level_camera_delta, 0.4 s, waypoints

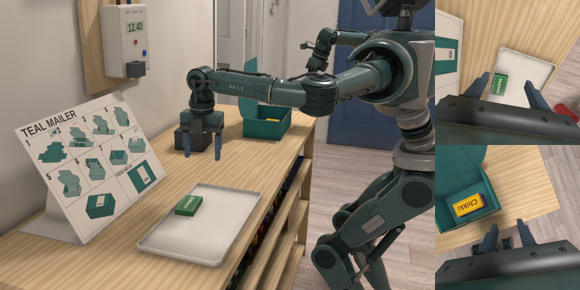R 377 377 1803, -29 94 17, 50 0 87, 40. L -42 428 1114, 0 100 0, 96 0 -27, 76. Base. Camera 556, 0 34 94, 100 0 0

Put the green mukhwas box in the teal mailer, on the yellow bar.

R500500500 L465523430499499500500 B500500500
